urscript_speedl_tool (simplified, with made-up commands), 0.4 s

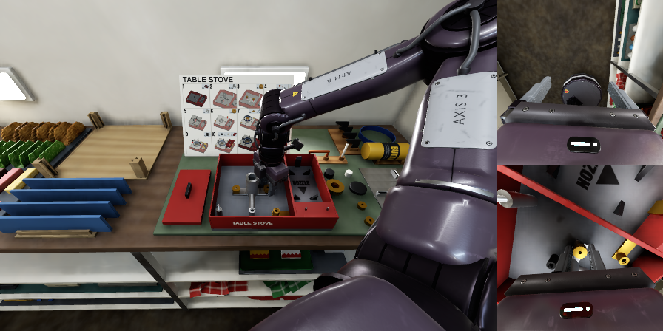R 62 492 420, 0 100 0, 52 0 -86, 31. L -539 375 -102, 0 100 0, 16 0 99, 110. Base. Head -36 43. Camera 537, 0 68 73, 100 0 0

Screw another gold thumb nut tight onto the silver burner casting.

right: speedl(in_tool([0.001, 0.001, 0.000, -0.01, 0.00, -0.08]), a=5)
right: rq_move(209)
left: speedl(in_tool([0.000, 0.000, 0.000, 0.00, 0.00, 0.00]), a=5)
left: rq_move(0)
set_base([0.000, 0.000, 0.000])
set_head([0.00, 0.00])
